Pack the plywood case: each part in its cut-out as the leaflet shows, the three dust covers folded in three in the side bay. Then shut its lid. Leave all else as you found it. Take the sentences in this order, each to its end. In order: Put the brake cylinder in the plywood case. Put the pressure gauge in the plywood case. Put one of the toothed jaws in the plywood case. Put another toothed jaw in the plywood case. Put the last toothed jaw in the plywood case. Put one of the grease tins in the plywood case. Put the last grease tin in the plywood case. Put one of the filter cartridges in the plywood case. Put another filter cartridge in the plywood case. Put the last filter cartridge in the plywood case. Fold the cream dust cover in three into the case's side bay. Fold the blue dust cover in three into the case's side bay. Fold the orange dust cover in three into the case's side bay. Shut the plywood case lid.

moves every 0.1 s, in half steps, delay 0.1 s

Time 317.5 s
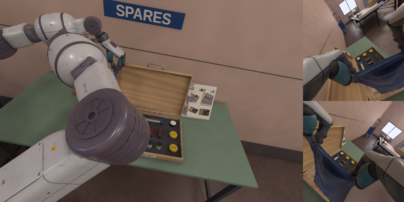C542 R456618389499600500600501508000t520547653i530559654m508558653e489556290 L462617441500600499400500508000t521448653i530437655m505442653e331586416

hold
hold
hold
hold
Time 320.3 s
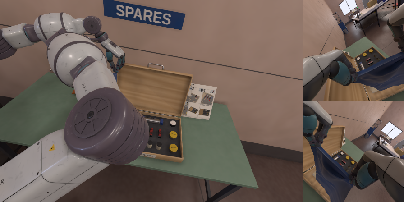C542 R455618389499600500600501508000t520547653i530559654m508558653e489556290 L461616441500600499400500508000t521448653i530437655m505442653e331586416

hold
hold
hold
hold
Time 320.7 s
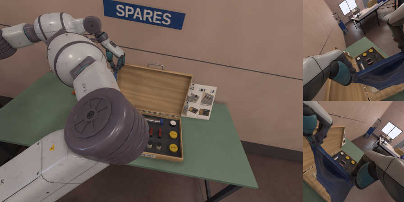C542 R455618389499600500600501508000t520547653i530559654m508558653e489556290 L461616441500600499400500508000t521448653i530437655m505442653e331586416

hold
hold
hold
hold
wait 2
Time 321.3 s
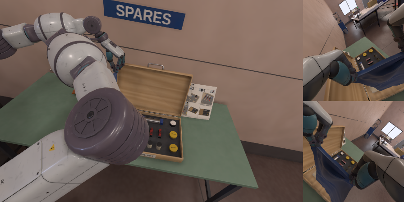C542 R455618389499600500600501508000t520547653i530559654m508558653e489556290 L461616441500600499400500508000t521448653i530437655m505442653e331586416

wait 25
R506508499 L504498501
R511514498 L511496498502500501500
R517518497501500498500 L515496496
R518518496 L515494496
R517518497 L515494496
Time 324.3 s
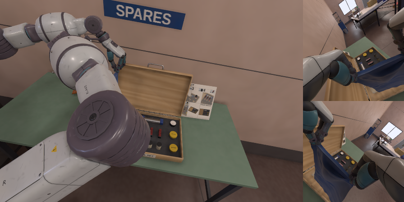C542 R457620389500600500600500508000t520547653i530559654m508558653e491557289 L463616441500600500400500508000t521448653i530437655m505442653e333586415

R514518498 L512494497
R514518498 L514494498
R514518498 L514494498
R511512498
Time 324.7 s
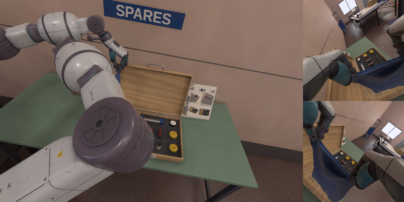C542 R460624388500600500600500508000t520547653i530559654m508558653e493560288 L466615440499600500400499508000t521448653i530437655m505442653e336585414

L503498500
hold
hold
hold
